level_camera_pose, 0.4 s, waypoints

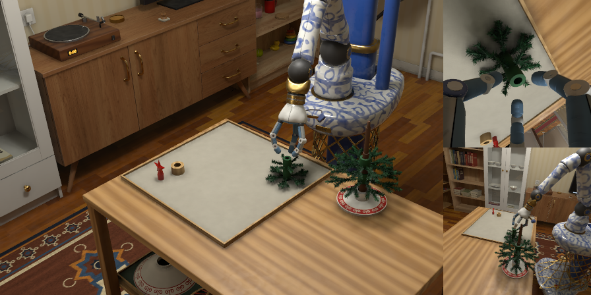R 159 1013 1577, -17 91 -38, -38 -42 -82, 45, tips 0 -31 146, 26 15 146, -26 15 147. Base. Camera 1123, -3 53 85, 100 5 0
R540753644483591462462458418045t500500500i500500500m500500500 B500500500

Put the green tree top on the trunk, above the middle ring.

R539760643483591462461458418044
